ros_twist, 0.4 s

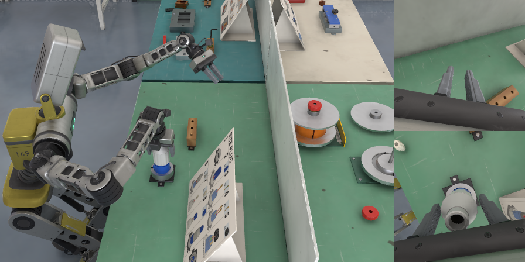R 424 -129 110, 7 24 -97, 96 -29 0, 74. L 680 212 180, 57 -59 -57, -72 -70 0, 23. Base. Camera 442 -1343 1214, 7 76 -64, 99 -11 -2

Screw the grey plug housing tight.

right_twist: {linear: {x: -0.001, y: -0.004, z: -0.004}, angular: {x: -0.56, y: -0.03, z: 1.66}}
right_gripper: {position: 0.074}
left_twist: {linear: {x: 0.000, y: 0.000, z: 0.000}, angular: {x: 0.00, y: 0.00, z: 0.00}}
left_gripper: {position: 0.023}
cmd_vel: {linear: {x: 0.000, y: 0.000}, angular: {z: 0.000}}
